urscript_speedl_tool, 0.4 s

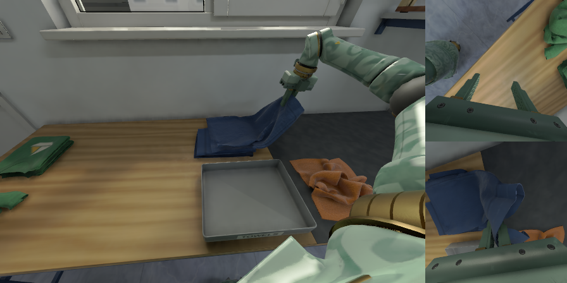R 305 283 554, -12 99 9, 99 11 8, 9. L -454 324 85, -11 98 14, -60 -18 78, 70. Base. Head -30 42. Camera 490, 0 67 74, 100 0 0

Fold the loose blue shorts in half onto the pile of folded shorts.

speedl(in_tool([0.003, -0.125, -0.045, -0.11, 0.04, -0.01]), a=5) # right
rq_move(242) # right
speedl(in_tool([0.000, 0.000, 0.000, 0.00, 0.00, 0.00]), a=5) # left
rq_move(94) # left
set_base([0.000, 0.000, 0.000])
set_head([0.00, 0.00])
